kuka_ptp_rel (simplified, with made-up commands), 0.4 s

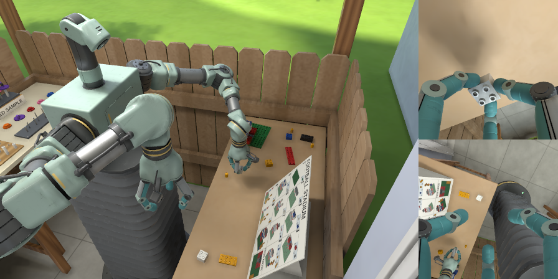R joints 128 55 -99 116 -104 125 28, 383 -270 481, 0 0 -100, -98 17 1, 60, tips 0 -38 146, 33 19 147, -33 19 146. L joints 69 47 -96 108 -139 90 -50, 439 239 92, 1 2 -100, 2 -100 -2, 25, tips 0 16 143, 21 -8 145, -21 -8 145. Torso joints 483. Base. Camera 633 -645 1014, -27 72 -64, 95 31 -5

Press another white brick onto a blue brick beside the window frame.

R: PTP_REL {A1 -0.03, A2 -0.03, A3 -0.02, A4 -0.06, A5 -0.01, A6 -0.01, A7 -0.03}
R: GRIP(60.1)
L: PTP_REL {A1 1.16, A2 13.97, A3 -0.69, A4 -0.27, A5 5.30, A6 -5.18, A7 -15.66}
L: GRIP(10.1)
L: SET_index({index_x -1.1, index_y -1.0, index_z -0.5})
